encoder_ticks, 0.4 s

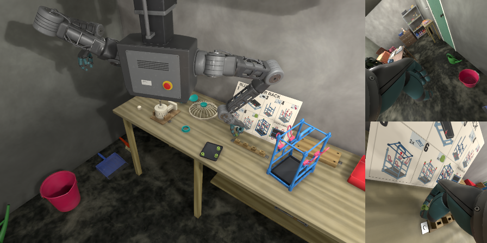R joints 69 57 -146 119 -165 80 -19, 229 -388 25, -9 -6 -99, 51 -86 0, 6, tips 15 31 124, 17 59 125, 6 45 63, -10 43 56. L joints 43 144 -54 140 108 -101 166, 113 522 453, -1 1 -100, 95 -30 -1, 26, tips 15 -26 124, 24 -68 126, 6 -67 125, -10 -40 66. Torso joints 515. Base. Camera -968 -420 1078, 74 25 -63, 29 -96 -3
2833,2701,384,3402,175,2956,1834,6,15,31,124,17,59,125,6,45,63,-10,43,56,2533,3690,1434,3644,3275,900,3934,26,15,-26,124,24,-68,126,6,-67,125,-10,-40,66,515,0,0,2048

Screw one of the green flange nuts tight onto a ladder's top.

2838,2695,377,3403,182,2957,1837,0,18,42,121,18,51,122,6,45,63,-10,44,55,2533,3691,1434,3643,3275,899,3934,27,15,-25,124,24,-68,126,6,-68,125,-10,-41,65,515,0,0,2048
